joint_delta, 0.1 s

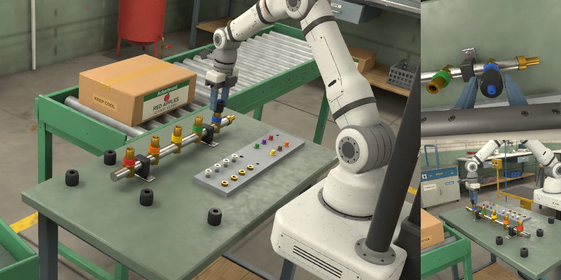R joints 17 41 88 0 51 163, 635 -181 118, 0 0 -100, -1 -100 0, 43. Torso joints 520. Base. Camera -378 1245 866, 52 -73 -45, -77 -63 12

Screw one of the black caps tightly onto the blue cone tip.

R501500499500500491500
